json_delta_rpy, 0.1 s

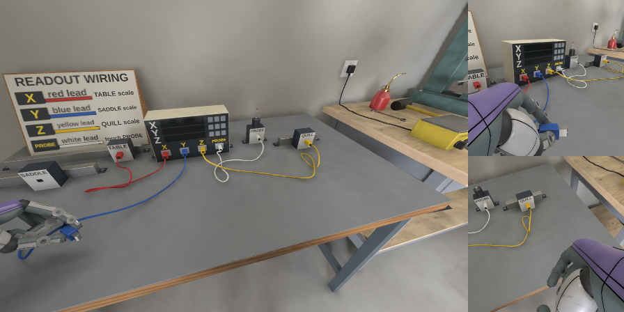R 439 -281 253, -25 56 -79, 88 -21 -43, 15, tips 17 26 107, 17 68 108, 6 44 75, -10 40 66. L 300 359 83, 13 -60 -79, -99 -2 -15, 0, tips 20 -53 120, 22 -77 127, 6 -40 64, -10 -38 59. Base. Camera 204 16 383, 80 15 -58, 19 -98 0

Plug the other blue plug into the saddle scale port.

{"left": {"position": {"x": 4.0, "y": 7.6, "z": 3.7}}}
